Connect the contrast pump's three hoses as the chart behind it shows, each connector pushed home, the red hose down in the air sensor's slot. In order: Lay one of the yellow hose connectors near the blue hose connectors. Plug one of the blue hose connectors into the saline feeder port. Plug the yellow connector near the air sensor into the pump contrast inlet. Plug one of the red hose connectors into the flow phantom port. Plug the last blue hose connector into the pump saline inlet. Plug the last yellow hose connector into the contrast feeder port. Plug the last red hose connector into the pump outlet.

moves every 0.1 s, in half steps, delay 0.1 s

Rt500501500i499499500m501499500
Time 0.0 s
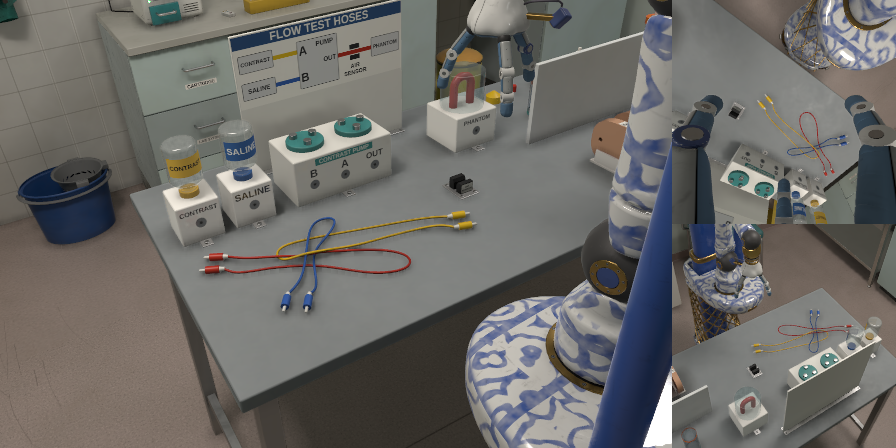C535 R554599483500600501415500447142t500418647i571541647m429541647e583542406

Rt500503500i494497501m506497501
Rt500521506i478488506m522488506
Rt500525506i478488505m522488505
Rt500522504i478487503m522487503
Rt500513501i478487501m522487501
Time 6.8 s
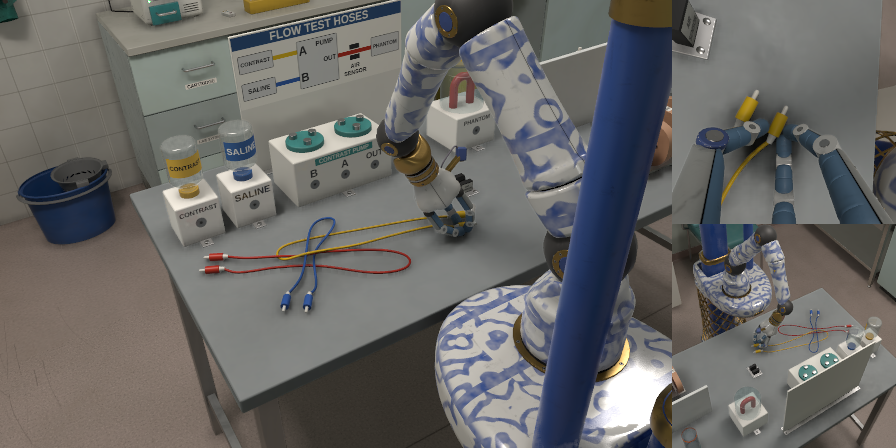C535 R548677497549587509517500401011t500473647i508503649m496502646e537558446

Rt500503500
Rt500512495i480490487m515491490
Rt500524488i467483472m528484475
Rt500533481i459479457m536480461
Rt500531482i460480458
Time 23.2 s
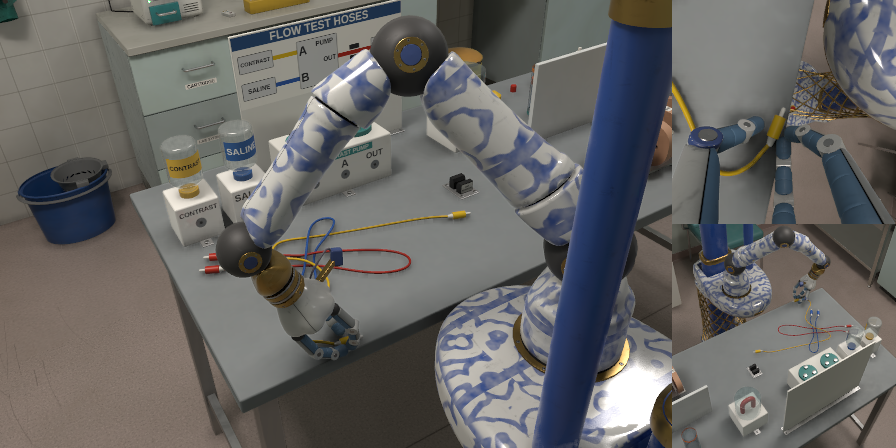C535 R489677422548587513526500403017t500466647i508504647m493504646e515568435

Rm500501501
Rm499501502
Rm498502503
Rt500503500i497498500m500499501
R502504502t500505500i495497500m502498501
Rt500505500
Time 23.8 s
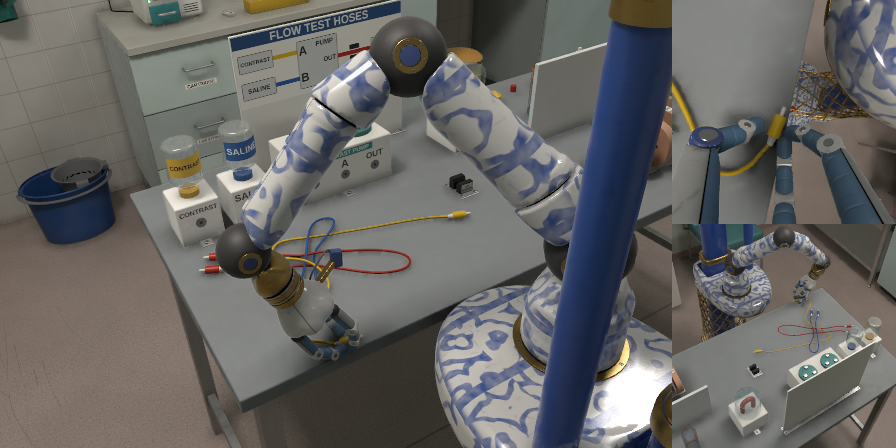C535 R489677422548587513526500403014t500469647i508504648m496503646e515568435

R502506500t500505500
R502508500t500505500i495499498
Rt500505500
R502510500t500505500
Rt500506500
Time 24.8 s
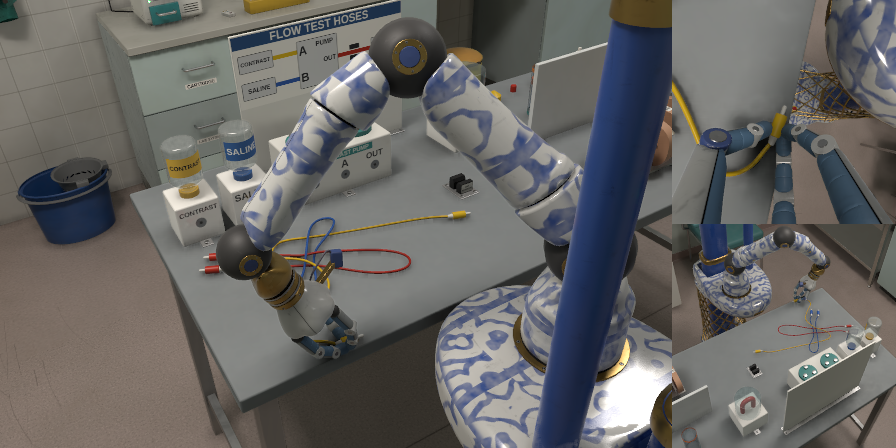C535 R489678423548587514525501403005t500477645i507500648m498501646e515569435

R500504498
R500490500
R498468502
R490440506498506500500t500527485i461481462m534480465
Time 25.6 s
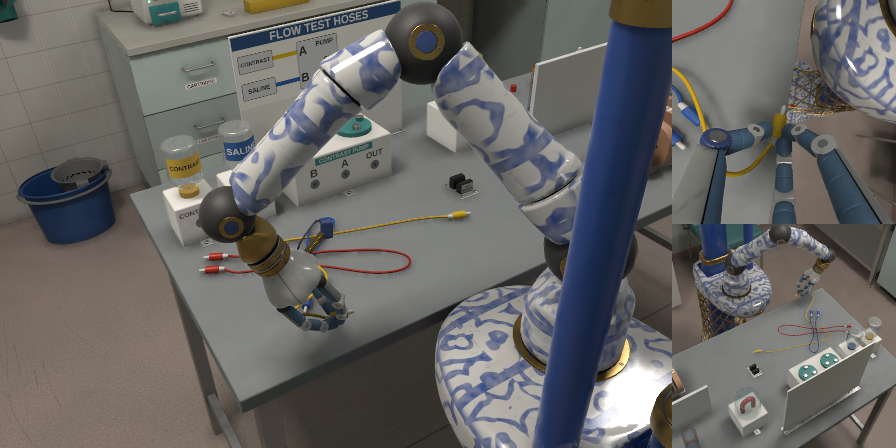C535 R483660424549587507513500401006t500477645i507500648m498502646e520564434

R424428514500558500500t500530483i459480458m536479461
R418444514500570500500
R414458512500576500500
R412464512500580500500t500529483
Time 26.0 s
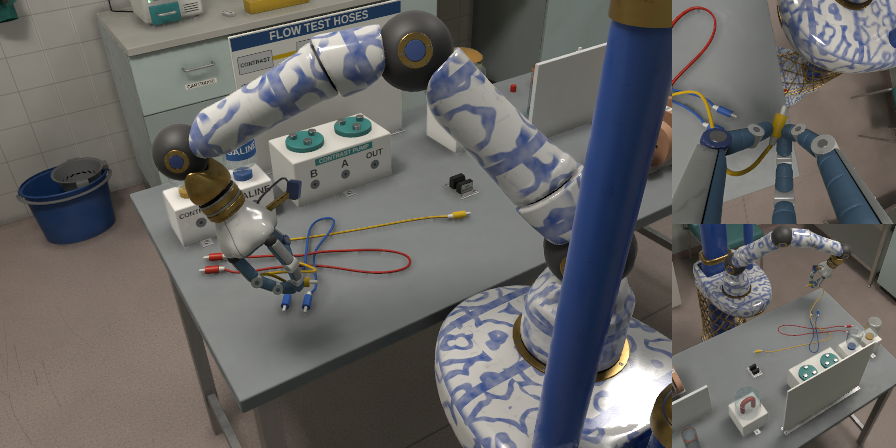C535 R467646426547587486470500405005t500478645i507500648m498502646e515570437

R412466514500580500500
R414466514500582500500
R416470512500582502500
R416490508500580502500m535479461
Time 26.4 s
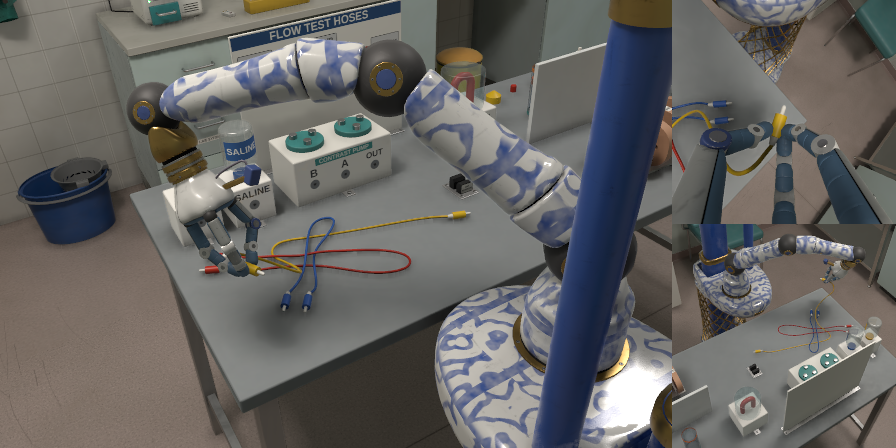C535 R448638428531587463423500436005t500478645i507500648m498501646e508579439

R416510504500582500500
R416532498500582500500
R414544496498582500500
R416548494498580502500
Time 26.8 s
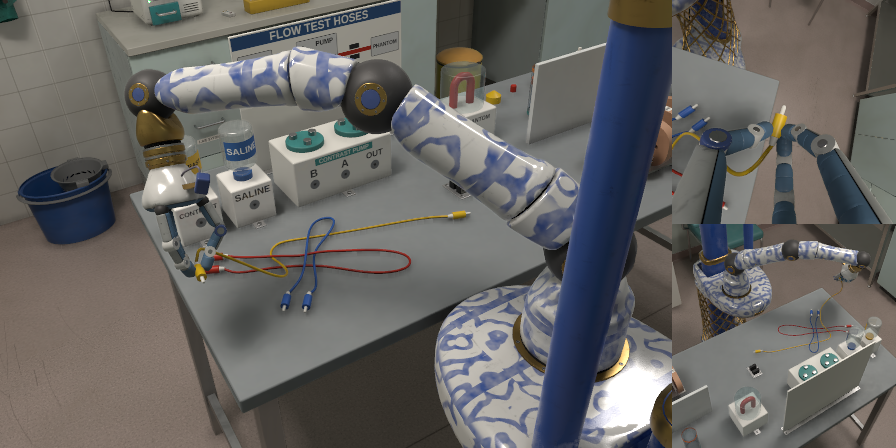C535 R430641428506587452401500488005t500478645i507500648m498501646e505584440

R420552492498578502500
R432560484500566502500
R445574480500552502500
R457580477500538502500
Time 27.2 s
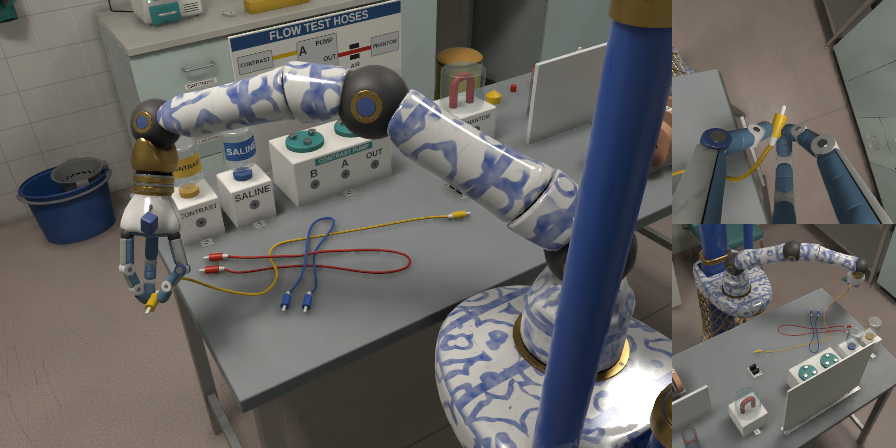C535 R414653426482587454407500537005t500478645i507500648m498501646e504585438

R469578477500528502500
R480560481500518502500
R488542488500512500500
R494520492
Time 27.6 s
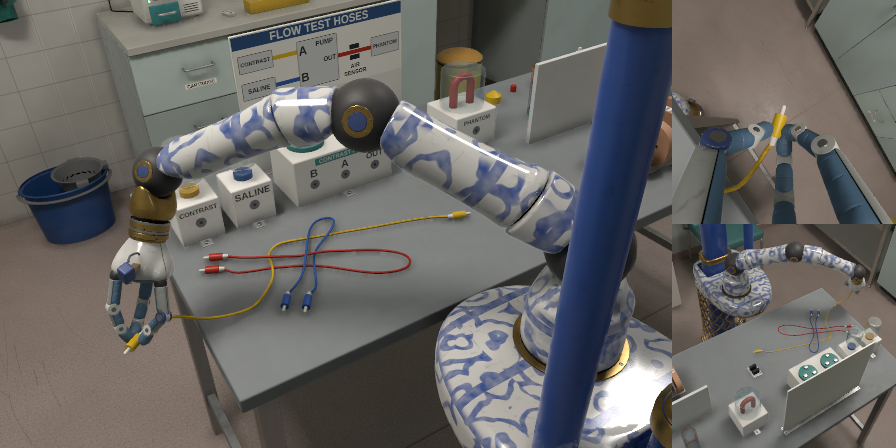C535 R408667422474586457415500553005t500478645i507500648m498501646e501589437

Rt500525487i463483466m531482469
Rt500521490i467485472m527484475
R500500502
hold
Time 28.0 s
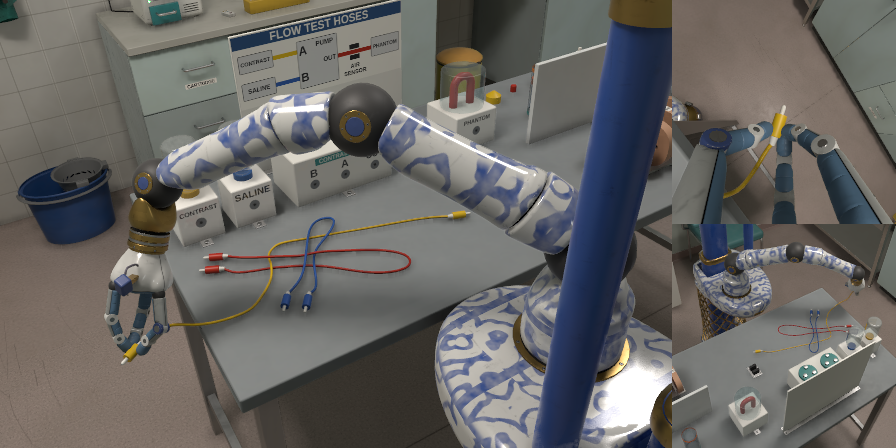C535 R407669421473586458416500554006t500477645i507500648m498502646e501589436

R506502496502494500500
R512502490502484502500
R520504485500474500500
R531506479500464500500
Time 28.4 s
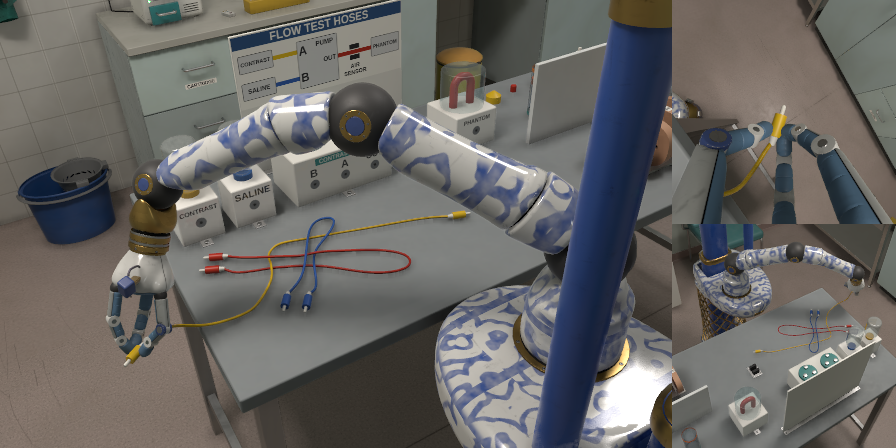C535 R409669420476587457412499548006t500477645i507500648m498501646e501589437

R539510469500452500500
R547512463500442500500t500523489i465484470m529483473
R555512461500434498500t500526486i463483465m532481468
R563512464500428498500t500529484i460481460m534480464
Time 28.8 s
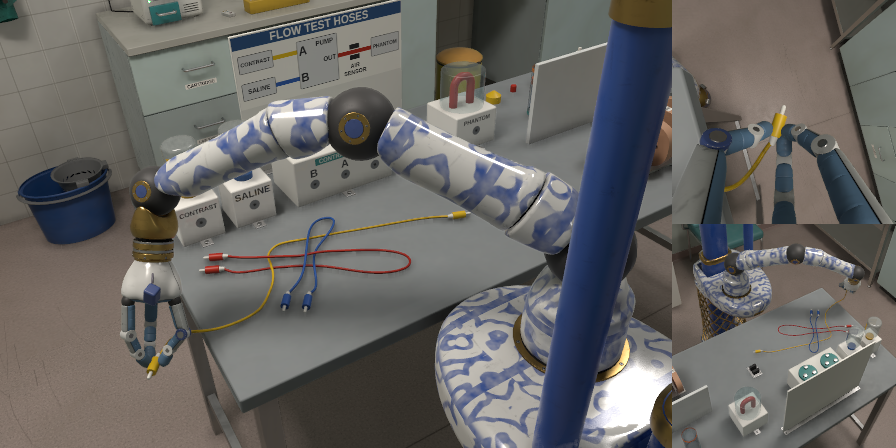C535 R418671414493587451401499513006t500477645i507500648m498501646e499592436

R569510476500424498500t500530482i459480457m535479461
R572506488500424500500
R576504494500424498500i459481458
R578504498500424498500t500529483
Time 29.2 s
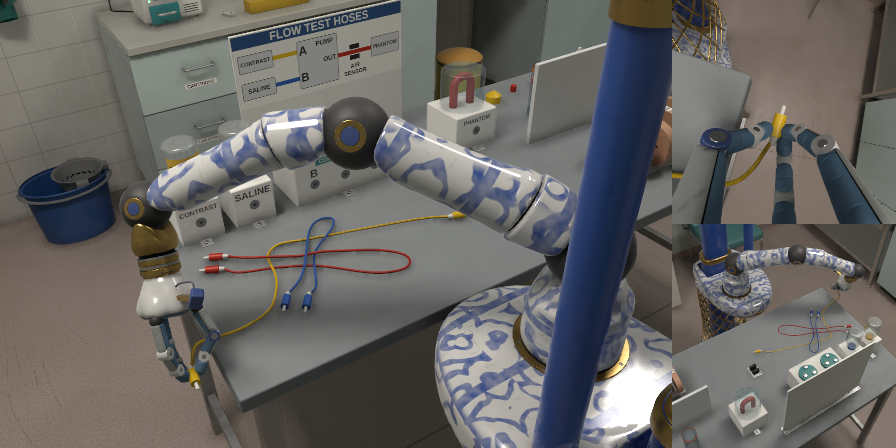C535 R433673409519587455408499460005t500478645i507500648m498502646e498593435

R574504506500428498500
R572504516500432498500
R567504526500434498500
R563504530500438498500
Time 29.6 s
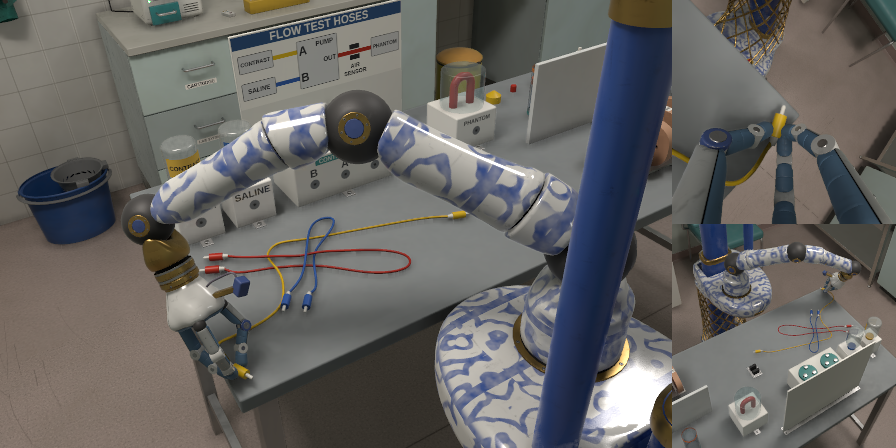C535 R449675411539587470439500421005t500478645i507500648m498502646e500589434

R559504532502448500500
R555502532502456500500
R551500529500462498500
R543502523500468498500
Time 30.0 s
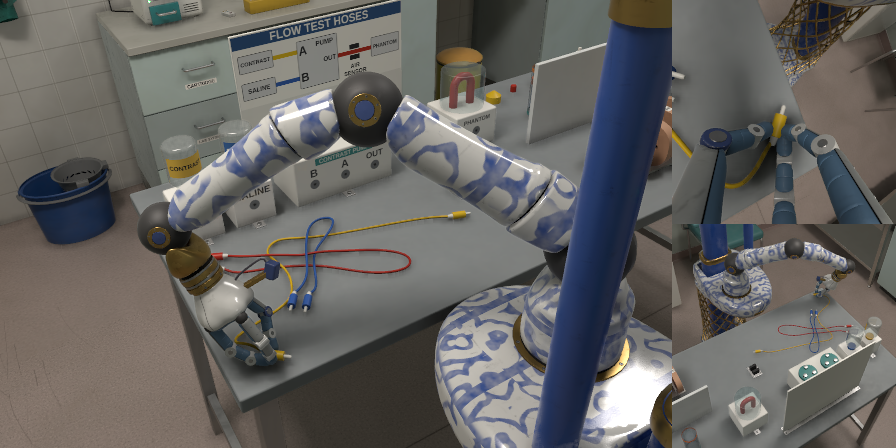C535 R461675418547587486472500404005t500478645i507500648m498502646e504583435

R530506517500478500500t500527485i461481462m533480465
R518512510502488500500t500522490i466484471m528483474
Rt500520490i467485472m527484475
hold
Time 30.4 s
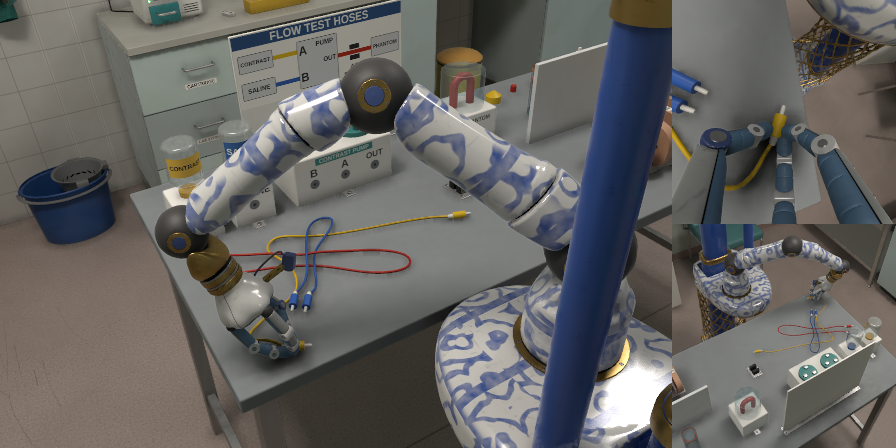C535 R467677421549587493486501401006t500477645i507500648m498502646e505581436

R500500500t500521490
hold
R498500498
R484494494500498500500
R470490489500494500500
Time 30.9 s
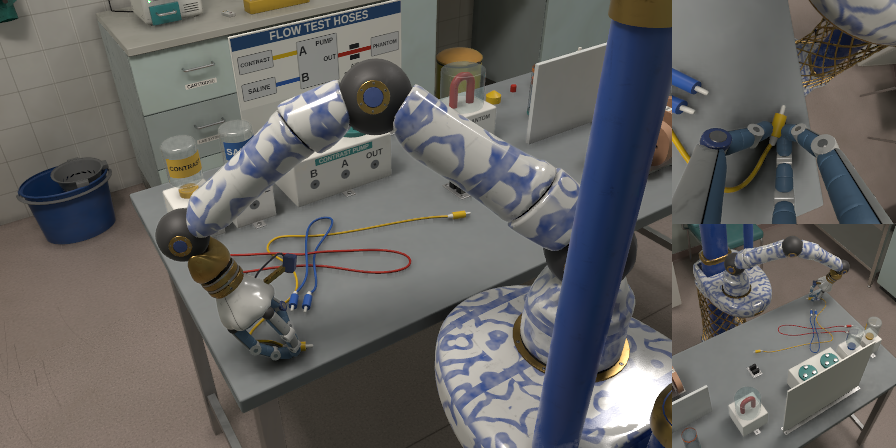C535 R466677421549587494486501401006t500477645i507500648m498502646e505582435

R454494485500488500500
R444500482500484500500
R450506485500486500500t500523489i465484470m529483473
R464510489500490500500t500526486i462483465m532481468
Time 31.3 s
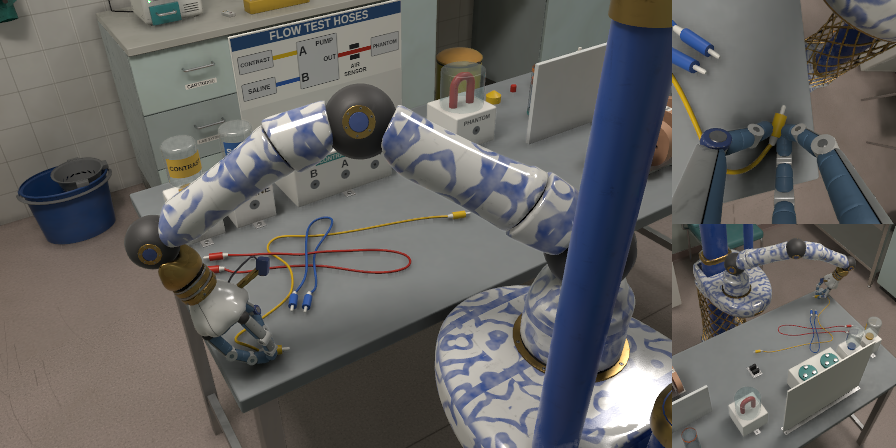C535 R455676418550587498495501400006t500477645i507500648m498502646e498590430

R482506496t500525487i463483467m531482470
Rt500521490i467485473m527484476
hold
Ri467485472m527484475
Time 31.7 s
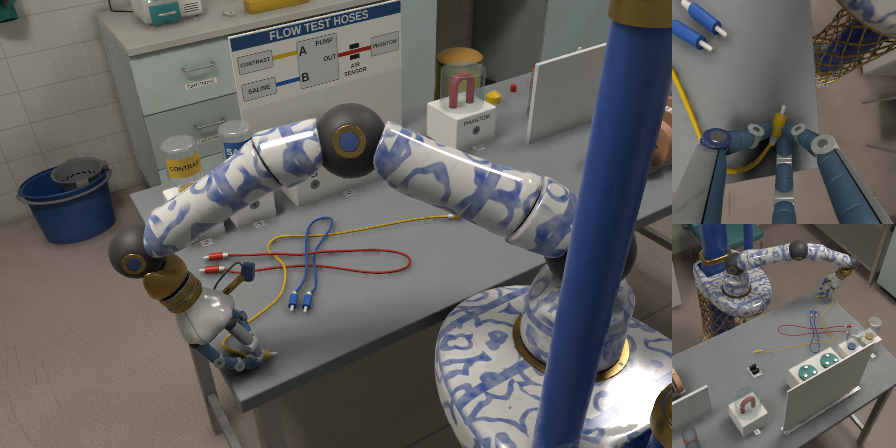C535 R453677417550587499497501400006t500477645i507500648m498502646e497592429

R500500500500498500500
R498500498500492500500
R494498496500486500500
R492498496500478500500
R490498496500474500500
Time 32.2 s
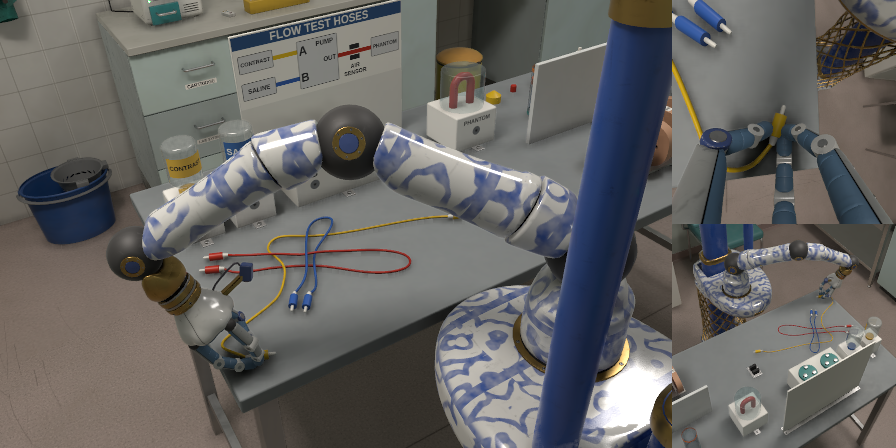C535 R452677417550587503505501400006t500477645i507500648m498502646e496593427

R490500494500478500500
R492504496500486500500
R494504498
hold
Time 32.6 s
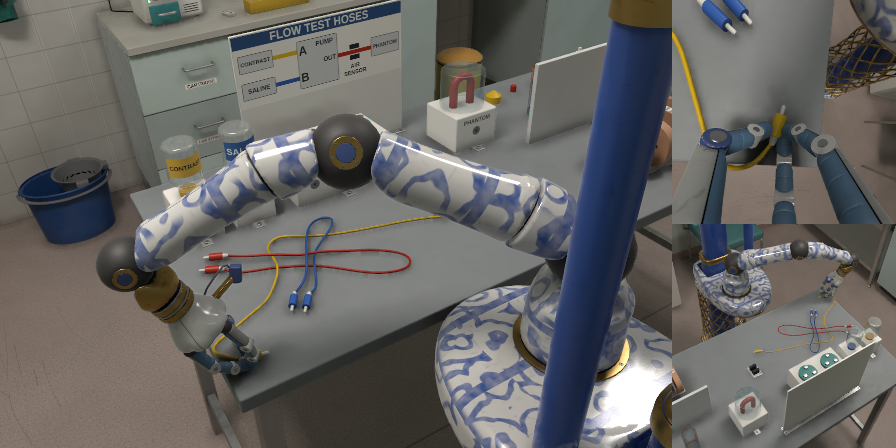C535 R451678416549587509518500402006t500477645i507500648m498502646e495595424

R500500500
hold
Rt500502498i482494488m512493491
Rt500492500i500504499m495502501
Rt500490500
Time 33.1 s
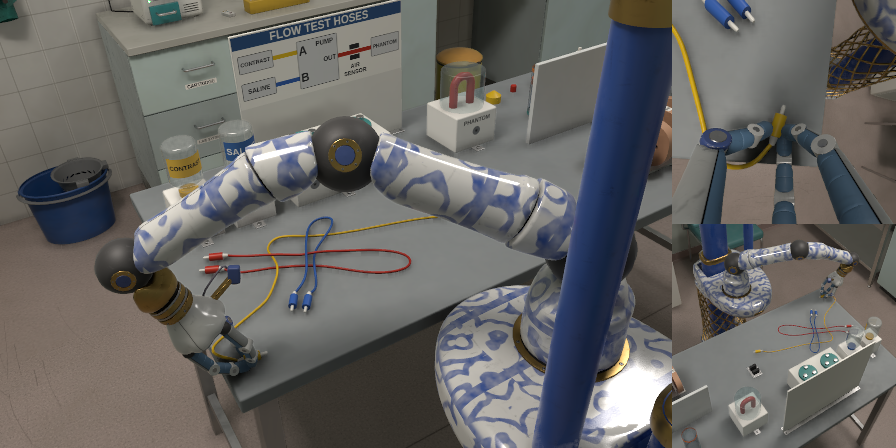C535 R450678416549587510518501402008t500475645i507500648m497501646e495595424

Rt500492499i499504499
Rt500499500
Rt500504501m497502501
Rt500505501m495504502
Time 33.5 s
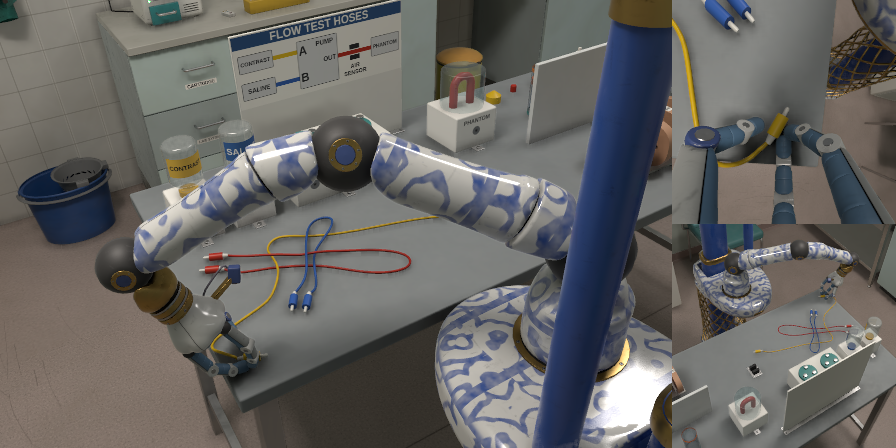C535 R450677416549587510518501402015t500468645i509504647m495502645e495595424

Rm493506503
Rt500502500m491507504
Rm490507505
Rm489507506
Rm490506506
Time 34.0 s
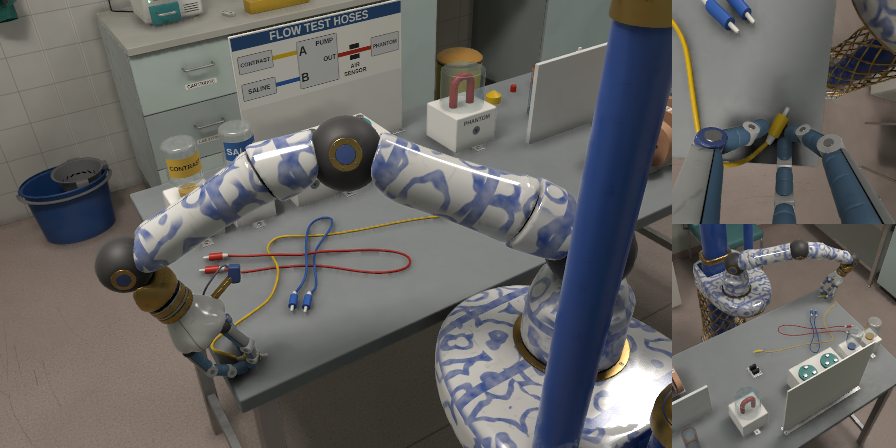C535 R450677416549587510518501402014t500472646i508504647m494504646e495595424

Rm490505505
R500500498m490505505
R500484498m489504505
R500464500m489504505
R502440502500502500500m494501502
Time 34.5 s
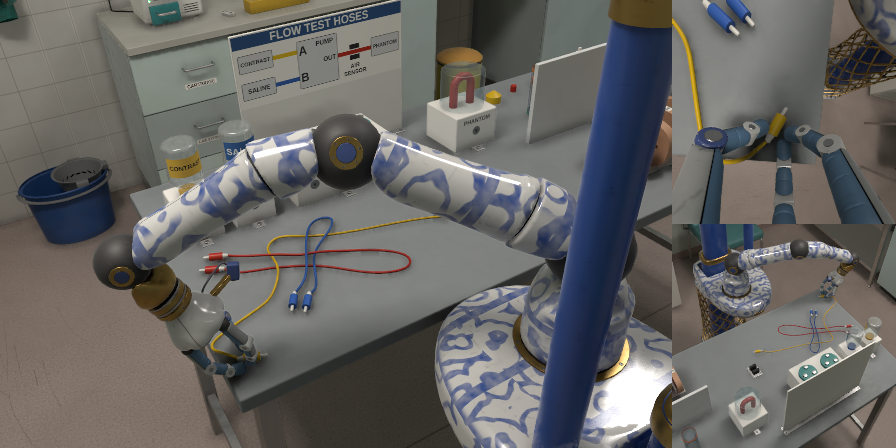C535 R450674416549587510518501402019t500472646i507504647m485508651e495593424

R504426506500506500500m505498498
R505434520500524500500t500499501m508497496
R509452536500542500500m508497496
R515474554500562498500
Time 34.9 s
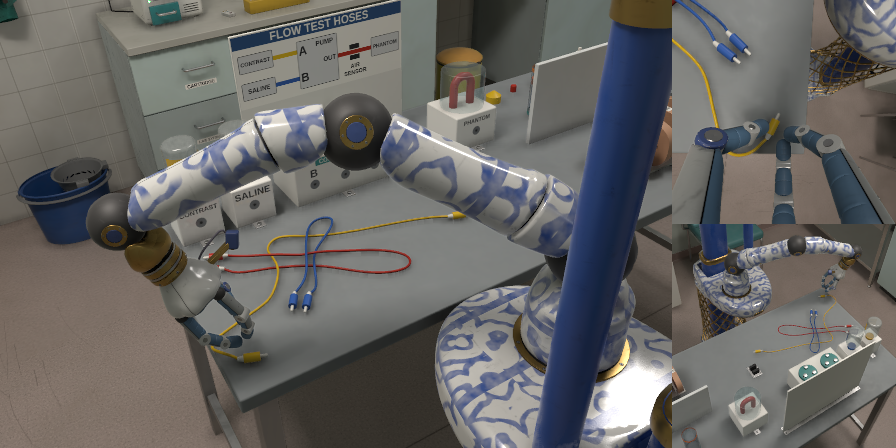C535 R451662419549587504507501400016t500472646i507504647m490506648e498588425

R518488567498574498500
R520496573498580500500
R522498573500582500500
R524498573500582500500
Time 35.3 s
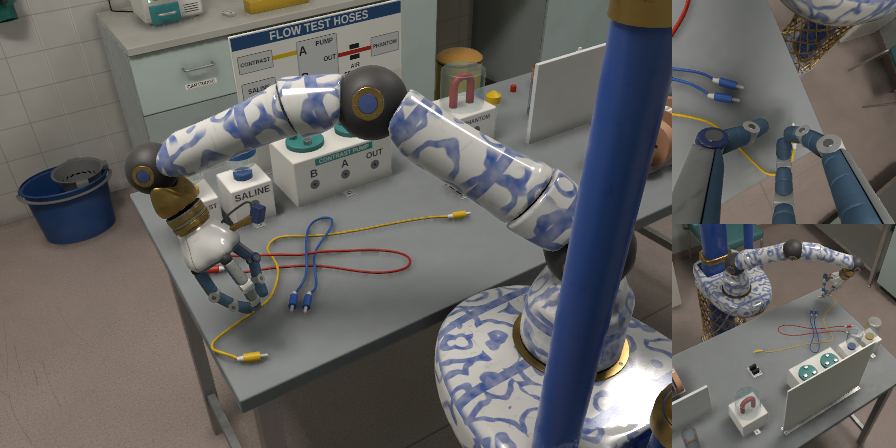C535 R455659433542587475448500414015t500471647i507504647m492504647e507582441

R524498573500582500500
R526500573500582500500
R526502573500580500500
R526508571500578500500
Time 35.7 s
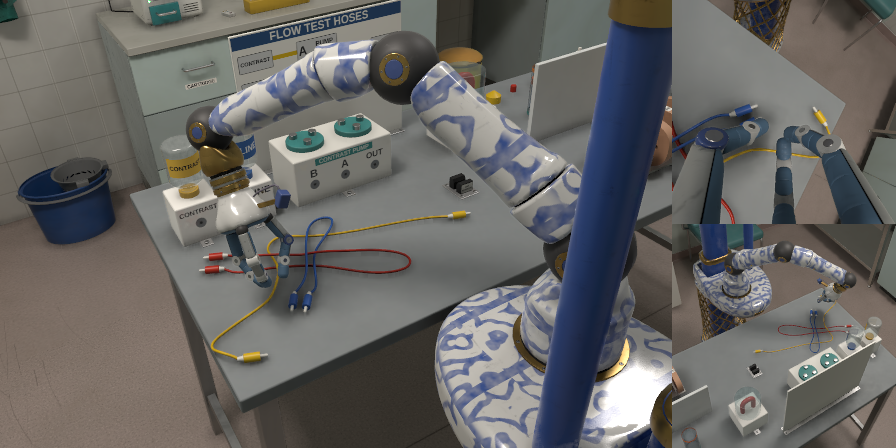C535 R459659446524587457412500452015t500471647i507504647m492504647e516577449

R526516565500572502500
R523522553500562502500
R517524540500548500500
R511520528500532500500
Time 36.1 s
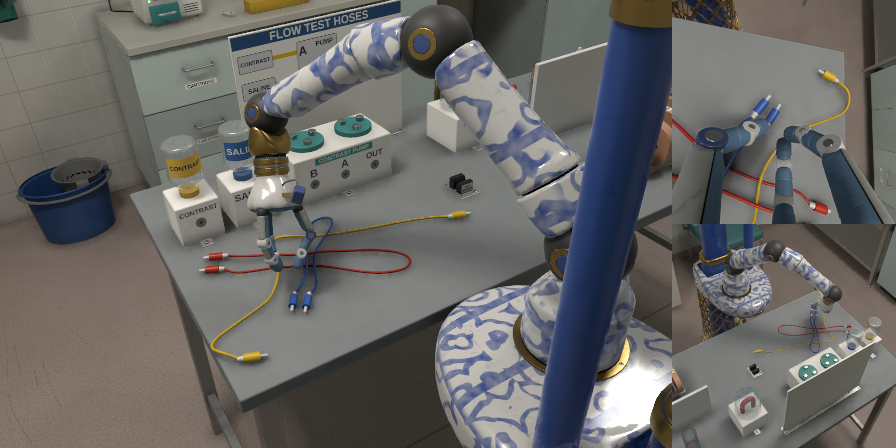C535 R464664459498587451400500503015t500471647i507504647m492504647e528571456

R509512520500520500500
R506504508500510500500
hold
hold
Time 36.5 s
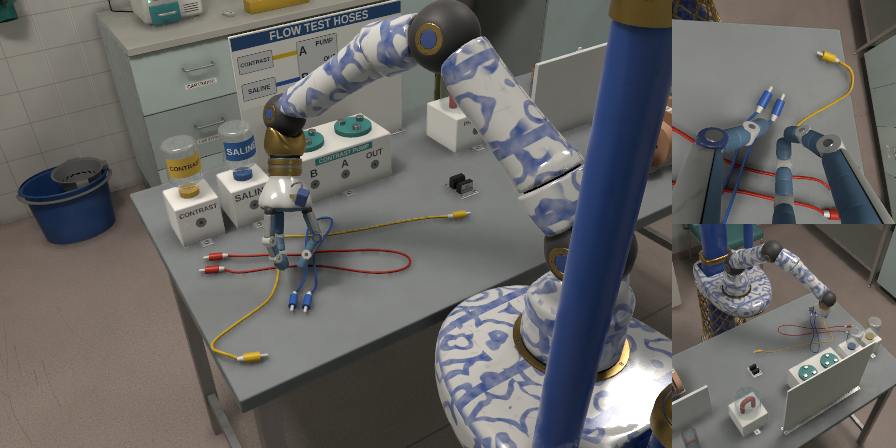C535 R465665462493587451401500513015t500471647i507504647m492504647e530570457

R498510490500496500500
R495522480500494500500
R495534476500492500500
R495540480500492500500
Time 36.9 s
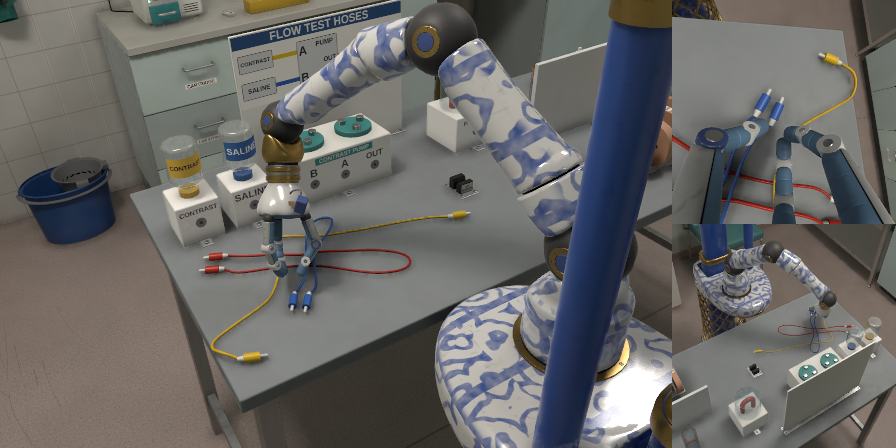C535 R464669459495587451400500509015t500471647i507504647m492504647e528572458

R498540486
R500534494
R506520494
R508508492
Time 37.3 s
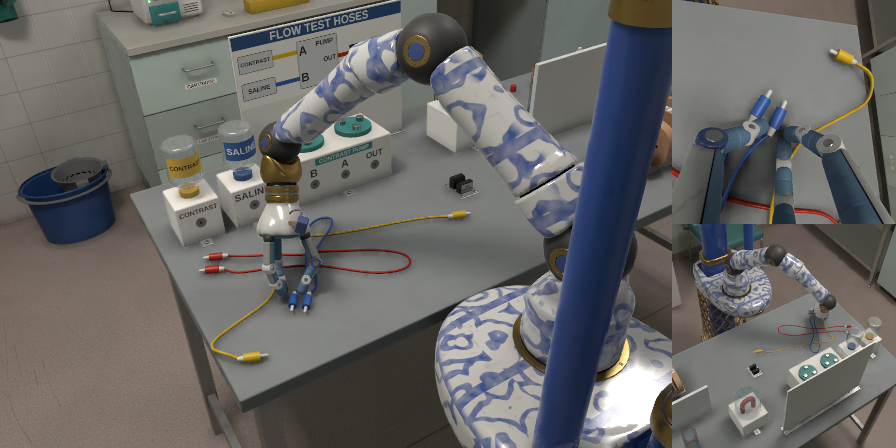C535 R464676457496587450400500507015t500471647i507504647m492504647e526575459

R504502488
R498502488
R496504492
R498502498m502500500
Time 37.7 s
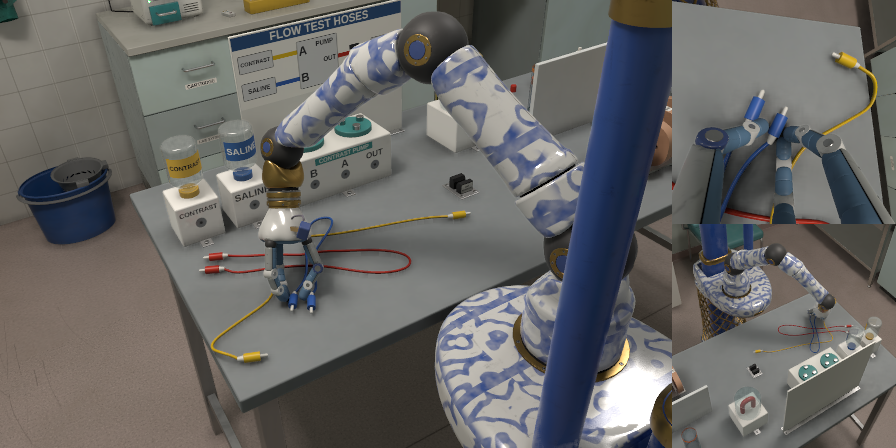C535 R465677455496587451400500507014t500471647i507504647m493504646e526574458

hold
hold
Rm500501501
Rm499501501
R500504500m498501501
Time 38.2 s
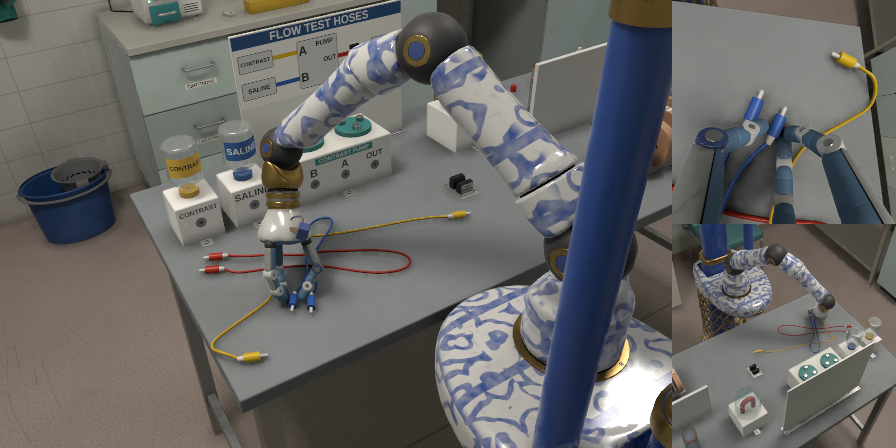C535 R464677455496587451400500507013t500471647i508504647m494504647e526574458

R500506500m497502501
Rm496502501
R500504498m494503502
Rm493503502
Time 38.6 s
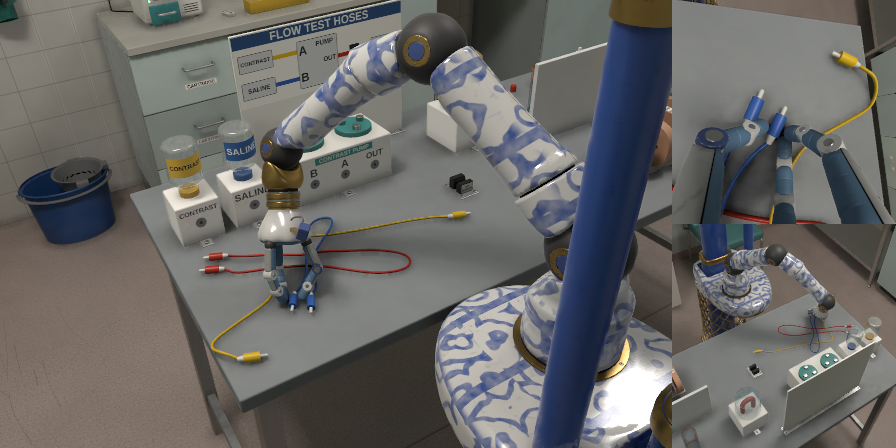C535 R464677455496587450400500507013t500472647i508504647m495504646e526574458

Rt500501499m492503503
Rm491503504
Rt500502499m490503506
Rt500499500m491503505
